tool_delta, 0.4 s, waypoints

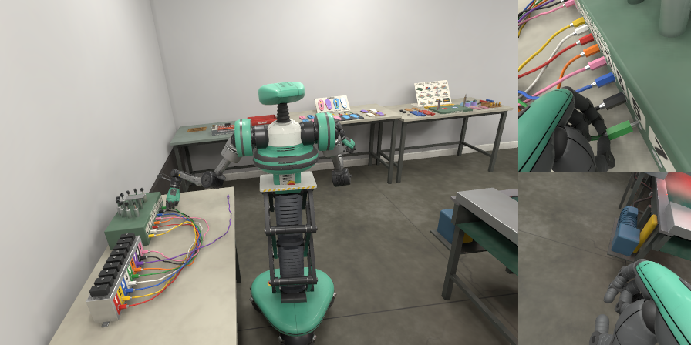R 497 734 1862, -9 94 32, 99 12 -8, 7, tips 18 31 106, 18 63 108, 6 43 74, -10 40 66, -22 39 60. L -643 922 1643, -34 94 7, -9 -11 99, 0, tips 16 -39 106, 19 -55 108, 6 -45 62, -10 -43 55, -22 -42 51. Base. Camera 1766, -4 40 91, 100 9 0

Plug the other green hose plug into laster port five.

R500498499500500500501t500500501i500500500m500500500r500500499l500500500 L518498504500500500501t506474478i507527477m500500500r500501500l501500500 B500499499
